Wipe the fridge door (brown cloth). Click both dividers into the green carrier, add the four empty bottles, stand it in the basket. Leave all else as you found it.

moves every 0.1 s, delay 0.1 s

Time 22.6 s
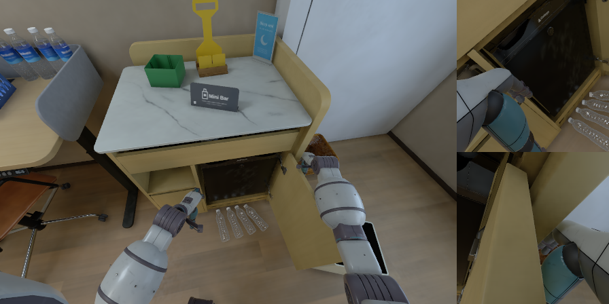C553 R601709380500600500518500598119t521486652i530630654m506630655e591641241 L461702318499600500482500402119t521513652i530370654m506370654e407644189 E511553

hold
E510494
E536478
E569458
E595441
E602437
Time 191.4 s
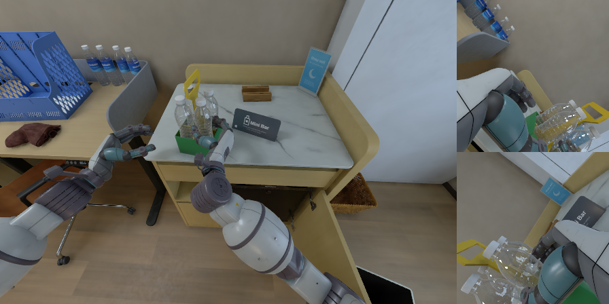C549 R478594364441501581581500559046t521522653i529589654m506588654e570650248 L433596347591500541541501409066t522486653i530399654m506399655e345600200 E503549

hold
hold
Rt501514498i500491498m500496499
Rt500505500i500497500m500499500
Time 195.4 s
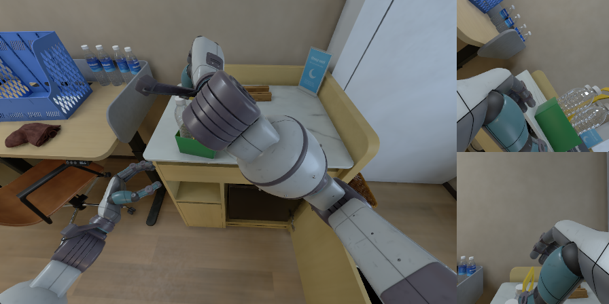C549 R473548357453563563525442577066t521515653i530601655m506601654e575613302 L435619327585498552552500415066t522486653i530399654m506399655e369617170 E503549

R490481506496484477500e509452529 L503512488500497500500
R494487504497484478500e512457523 L503514488500496500500
R496488502497483479500e513459519 L503513488500496500500
R499493500497482479500 L503514487500495500500
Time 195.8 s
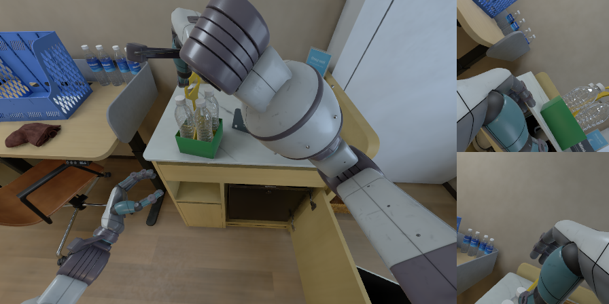C549 R470542358465579551488443581066t521515653i530601655m506601654e578594314 L436625323582498557557501418066t522486653i530399654m506399655e379620162 E503549

R500494500498481479500 L503512488500495500500
R501498501498481480500 L503513488500495500500
R502499502498481480500 L503513488499496500500
R501501504499480481500 L503514487499495500500
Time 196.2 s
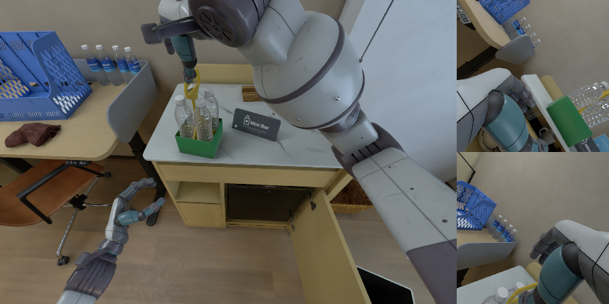C549 R470540358479589541452454575066t521515653i530601655m506601654e583579320 L437630318578498562562501422066t522486653i530399654m506399655e391623154 E503549

R500503506499480481500 L503513487499495500500
R499505509499480481500 L503513487500495500500
R498504511500480481500 L503512488500495500500
R496505512501479482500 L503513488500495500500
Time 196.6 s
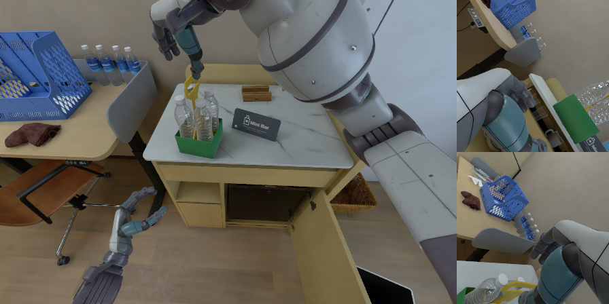C549 R471542360494593537423472557066t521515653i530601655m506601654e586568323 L438635313574499568568500426066t522486653i530399654m506399655e404625146 E503549

R495506513501479482500 L503512488499495501500
R495506514501479482500 L503513487499495501500
R495506514502481483500 L503512487499496500500
R496503510501487490500 L502508492500497500500
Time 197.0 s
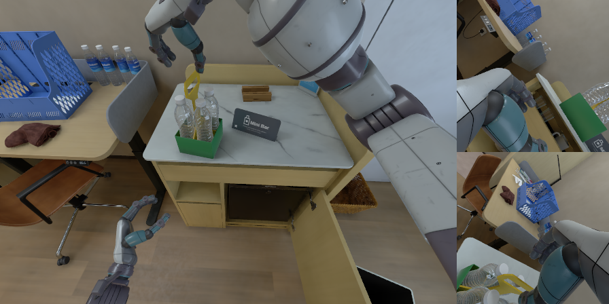C549 R470544365507592539405495531066t521515653i530601655m506601654e584559325 L439640308568500573573500432066t522486653i530399654m506399655e418625140 E503549

L501503497500499500500
R500500501500499500500
L500500500
hold
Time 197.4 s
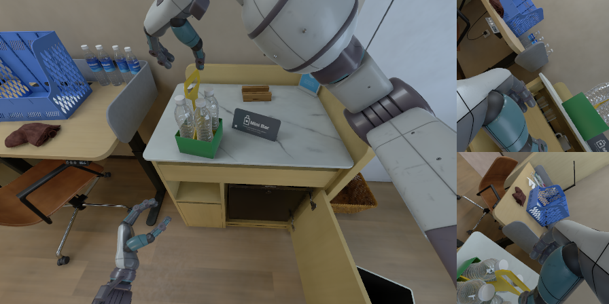C549 R469544367510591541403500523066t521515653i530601655m506601654e583556326 L440642307567500574574500433066t522486653i530399654m506399655e423624138 E503549

R501505501500501500500t500504500i500496500m500497500
R503513505t500507500i500493500m500493500
R504519508501501500500t500510500i500490500m500490500
R504520509501501500500t500511500i500489500m500489500
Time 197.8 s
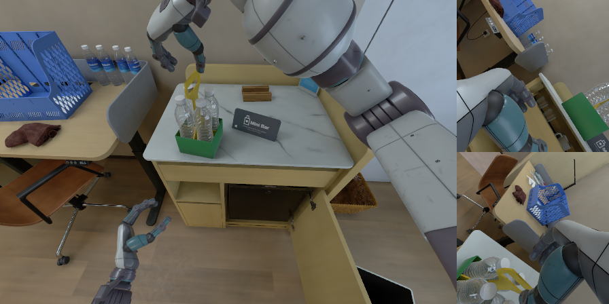C549 R470548368510591541403500524057t521519653i530597655m506597654e583557326 L440641307567500574574500433066t522486653i530399654m506399655e423624138 E503549

R503518507t500510500i500489500m500489500
R502516507t500509500i500489500m500489500
R502514506t500509500i500495500m500495500
R502514506t500504500i500495500m500495500
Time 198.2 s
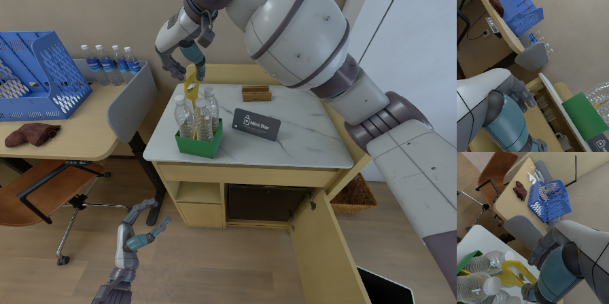C549 R471555371511591541403500525032t522530653i530583655m506583654e585562324 L440641307567500574574500433066t522486653i530399654m506399655e422624138 E503549

R501511505t500503500i500497500m500497500
Rt500499500i500499500m500499500
Rt500505499i500496499m500499499
R500500499t500501500i500499500m500499500
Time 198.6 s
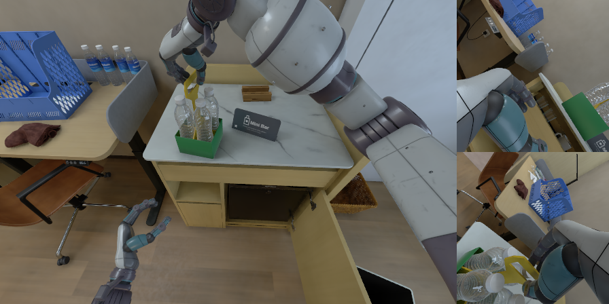C549 R471558373511591541403500525026t522534653i530580655m506580654e586565323 L440641307567500574574500433066t522486653i530399654m506399655e422624138 E503549

Rt500502500m500499500
Rt500499500
Rt500503500i500496500m500497500
Rt500504500i500495500m500495500
Ri500495500
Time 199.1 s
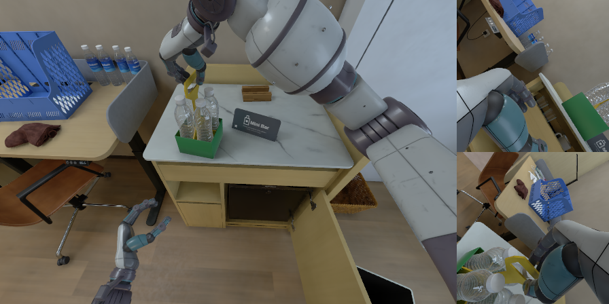C549 R471558373510590541403500525022t522536653i530578655m506579654e586565323 L440641307567500574574500433066t522486653i530399654m506399655e423624138 E503549

Rt500504500i500495500m500495500
Rt500504500i500495500m500495500
Ri500495500m500495500
Rt499504500i500494500m500495500
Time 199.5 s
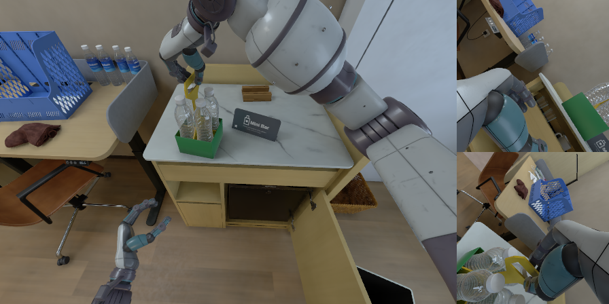C549 R471558373511590541403500525011t522541653i530572655m506573654e586565324 L440641307567500574574500433066t522486653i530399654m506399655e423624138 E503549

Rt499504500i500494500m500495500
Rt500504500m500495500
Rt500504500i500500499m500496500
Rt501506498i500494498m500498499
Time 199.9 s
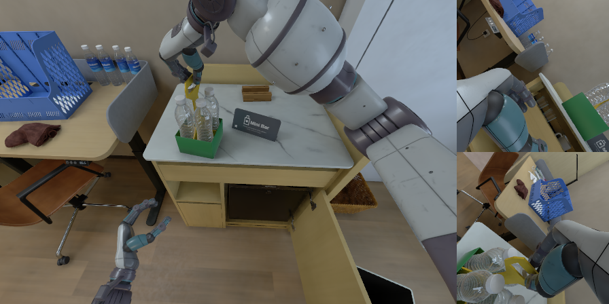C549 R471558373510590541403500525001t521545653i530567655m506567655e586565324 L440641307567500574574500433066t522486653i530399654m506399655e423624138 E503549

Rt502517494i499487495m500495497
Rt503526489i499480492m501491495
Rt503528488i499479491m501491495
Rt503529488m501490495
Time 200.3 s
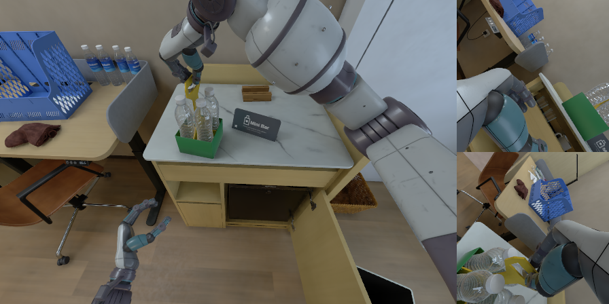C549 R471558373511590541403500525000t521547653i530565655m506566654e586565323 L440641307567500574574500433066t522486653i530399654m506399655e423624138 E503549

Ri499479491
Rt506528488
hold
R500499500
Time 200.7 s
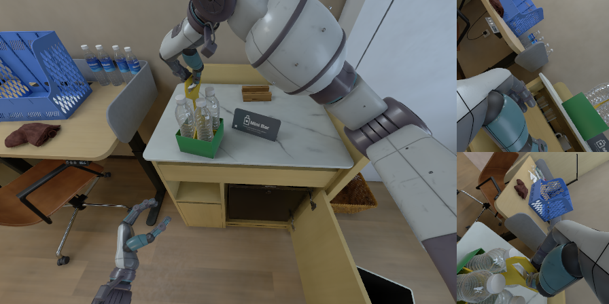C549 R471558373510591541403500525000t520547653i529565655m506566654e586565323 L440641307567500574574500433066t522486653i530399654m506399655e423624138 E503549

hold
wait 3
R500498500
hold
hold
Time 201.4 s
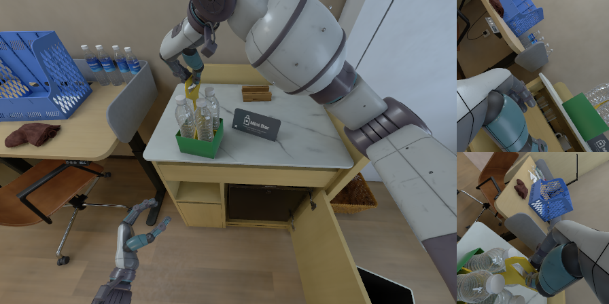C549 R471558373511591541403500525000t521547653i530564655m506566654e586565323 L440641307567500574574500433066t522486653i530399654m506399655e423624138 E503549

hold
hold
R500495499
R500490499
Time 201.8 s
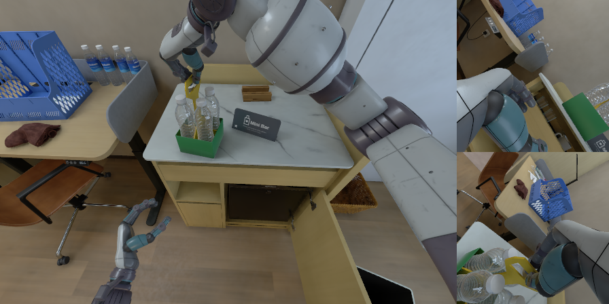C549 R471558373510591541403500525000t521547653i530564655m506566654e586565323 L440641307567500574574500433066t522486653i530399654m506399655e423624138 E503549

R499486499
R499485499
R500486500
R501486500
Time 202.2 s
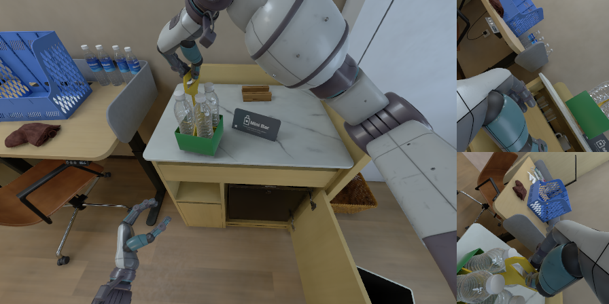C549 R471554373510590541403500525000t521547653i530564655m506566654e585562324 L440641307567500574574500433066t522486653i530399654m506399655e423624138 E503549

R501491500 L500500500
hold
hold
hold
